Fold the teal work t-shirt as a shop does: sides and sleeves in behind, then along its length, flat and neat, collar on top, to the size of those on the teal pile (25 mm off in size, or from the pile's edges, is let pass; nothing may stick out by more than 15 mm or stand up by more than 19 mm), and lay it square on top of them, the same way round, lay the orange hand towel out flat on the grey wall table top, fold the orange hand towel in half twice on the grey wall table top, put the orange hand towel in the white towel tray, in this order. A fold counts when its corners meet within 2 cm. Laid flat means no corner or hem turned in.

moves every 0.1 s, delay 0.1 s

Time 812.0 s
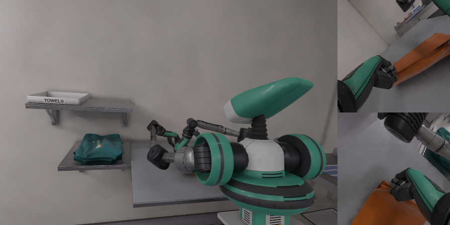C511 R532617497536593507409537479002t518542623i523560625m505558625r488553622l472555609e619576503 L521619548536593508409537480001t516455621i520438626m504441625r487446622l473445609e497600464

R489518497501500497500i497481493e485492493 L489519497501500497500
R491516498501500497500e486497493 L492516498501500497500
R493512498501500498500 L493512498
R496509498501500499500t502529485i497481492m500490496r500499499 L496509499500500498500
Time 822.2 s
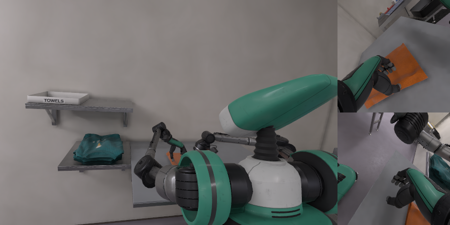C511 R534619454511599502403511478044t515517624i521576626m504576626r487577622l472579609e635572461 L523620506511599502403511478044t515482624i521424625m504424625r487423622l473421609e488597424

hold
hold
hold
L500499499
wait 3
B501500500
B505500500
L500500500 B511500500
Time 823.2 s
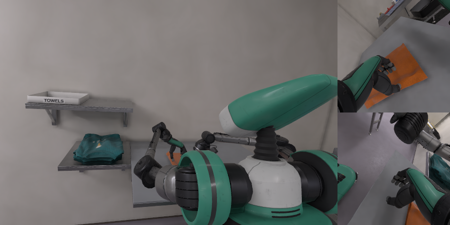C511 R534619454510599503403511478044t515517624i521576626m504576626r487577622l472579609e635573461 L523620506511599503403511478044t515482624i521424625m504424625r487423622l473421609e488597424

B517500500
B523500500
B528501501
B532501501
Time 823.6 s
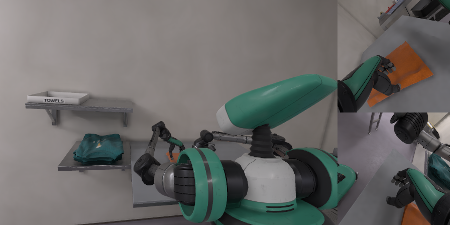C511 R533619460510599503403511478044t515517624i521576626m504576626r487577622l472579609e634573467 L522620512511599503403511478044t515482624i521424625m504424625r487423622l473421609e486597430

B534500501
B536500501
B537500501
B537500500
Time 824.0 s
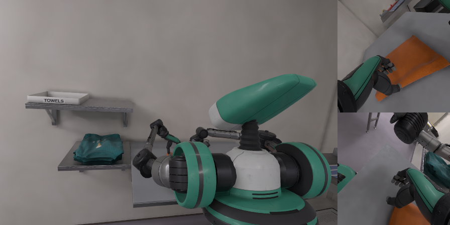C511 R529619473510599503403511478044t515517624i521576626m504576626r487577622l472579609e630573481 L518620525511599503403511478044t515482624i521424625m504424625r487423622l473421609e483597443

B535500500
B532500501
B528500501
B524500501
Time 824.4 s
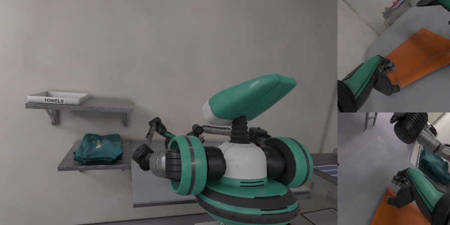C511 R526619487510599502403511477044t515517624i521576626m504576626r487577622l472579609e627573494 L514620539511599502403511477044t515482624i521424625m504424625r487423622l473421609e480597456

B518500500
B512500500
hold
hold
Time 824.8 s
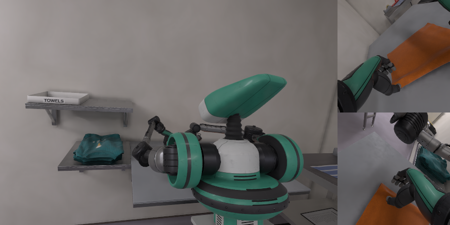C511 R524619494511599502403511477044t515517624i521576626m504576626r487577622l472579609e625573502 L513620547511599502403511477044t515482624i521424625m504424625r487423622l473421609e478597464

hold
R501501499 L500501499
R501505501 L500505500
R501509501 L501508500
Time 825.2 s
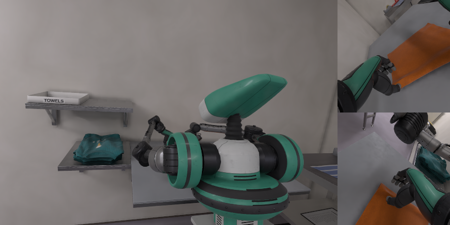C511 R524619494510599503403511477044t515517624i521576626m504576626r487577622l472579609e625573502 L513620546511599503403511477044t515482624i521424625m504424625r487423622l473421609e478597464

R501511499 L501510499
R501512499 L501512499
R502514499 L501514499
R502514500 L501514500
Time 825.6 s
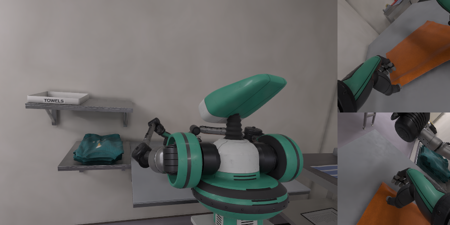C511 R524623494510599503403511477044t515517624i521576626m504576626r487577622l472579609e626575502 L513624546511599503403511477044t515482624i521424625m504424625r487423622l473421609e478599463

R502513500 L501513500
R501509499 L501509499
R501506499500501500500 L501506499
hold
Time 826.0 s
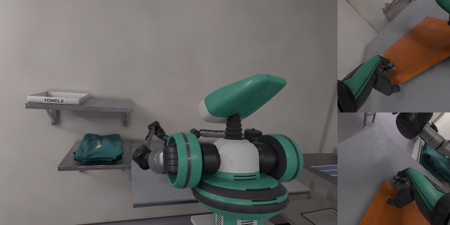C511 R525628494511599502403511477044t515517624i521576626m504576626r487577622l472579609e626577502 L513629546511599502403511477044t515482624i521424625m504424625r487423622l473421609e478601463

R500501500
hold
hold
hold
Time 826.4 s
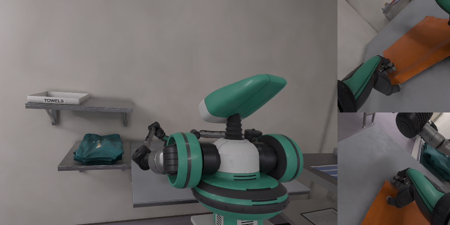C511 R525629494511599502403511478044t515517624i521576626m504576626r487577622l472579609e626578502 L513630546511599503403511477044t515482624i521424625m504424625r487423622l473421609e478602462

hold
hold
L500500500
L500500501
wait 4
R501500500
L501500499
R500501500 L501501499
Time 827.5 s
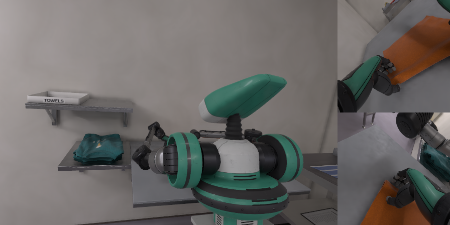C511 R525629494511599502403511478044t515517624i521576626m504576626r487577622l472579609e627578502 L513630547511599503403511477044t515482624i521424625m504424625r487423622l473421609e479601463

R500501500 L500501500
R500501500
R500501500 L500500500
hold
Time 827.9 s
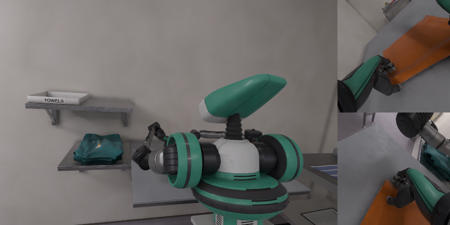C511 R525630494511599502403511478044t515517624i521576626m504576626r487577622l472579609e627578502 L513630547511599503403511477044t515482624i521424625m504424625r487423622l473421609e479602463

R500501500 L500501499
L500501500
hold
hold
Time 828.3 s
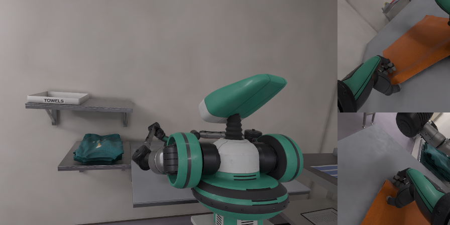C511 R525630495511599502403511478044t515517624i521576626m504576626r487577622l472579609e627578502 L513631546511599503403511477044t515482624i521424625m504424625r487423622l473421609e479602462

R501500499
hold
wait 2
R500500500 L500500499
L500501499
